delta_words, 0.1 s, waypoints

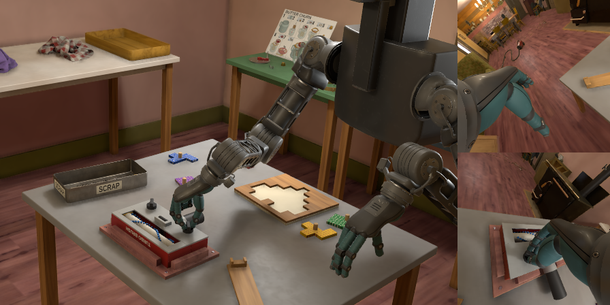R -58 859 1506, 1 100 0, -100 1 -4, 9, tips 13 33 125, 24 55 125, 6 60 126, -10 43 56. L 302 684 1096, 0 100 0, 84 0 54, 96, tips 15 12 123, 21 -106 124, 4 -106 125, -13 -107 122. Base. Camera 947, 2 39 92, 100 -6 0

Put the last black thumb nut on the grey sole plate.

R right 1 up 3 away 1 tipaway 0 close 9t503517494i498493497m499491496r500499500 L right 0 B499500500
